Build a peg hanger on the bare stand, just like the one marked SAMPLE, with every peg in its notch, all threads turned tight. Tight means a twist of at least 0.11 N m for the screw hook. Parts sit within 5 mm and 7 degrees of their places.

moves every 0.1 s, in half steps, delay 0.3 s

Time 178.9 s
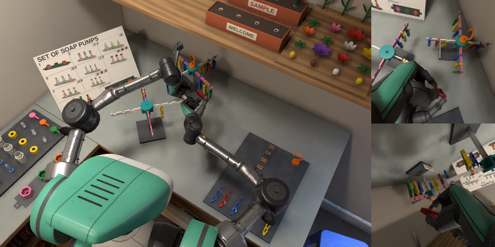C555 R515740446553494585436563545006t515532624i516560626m506545562r490543556l478542551e564727338 L505728449574566512563437454000t515463624i516442625m507456564r490458557l478459551e411706400

Rr500499503l500499503
R499500498m500499508r500498506l501498506
R495500493m500500504l500499504
R491502484r500500504
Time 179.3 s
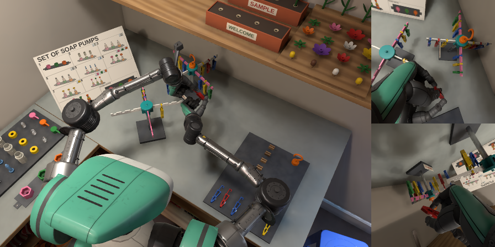C555 R515740446553494585436563545009t515529624i516563626m506544564r490542558l478541552e564727338 L505728449574566512563437454000t515463624i516442625m507455562r490457555l478458551e411706400

R485504467497500503500m500500502r500500502l500500502 Lt503490497
R481508447491504510500r500500502 L496496501501502502500
R490518426474514526500m500500502 L489490511506508510500
R504528412457522543500m500500502r500500502l501500501 L478482520514516518500
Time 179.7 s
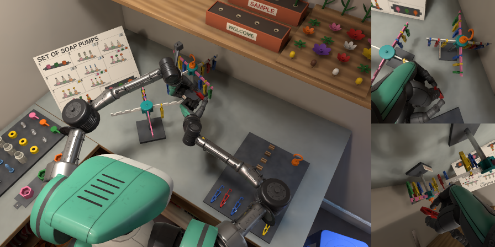C555 R514740444553494585436563545010t515529624i515565626m506544569r490541563l478540557e564727337 L505728449574566512563437454000t515463624i516442625m507455562r490457555l478458550e411706400

R516536405447528556500m500500502r500499501 L470480527519522525500
R522540403442530560500m500500502r500499501l500500501e526496464 L465480531521526530500e495472493
R524542402439532563500m500500502r500499501l500499501e528498457 L465486531521530532500
R525542402439532563500 L464492529520530533500
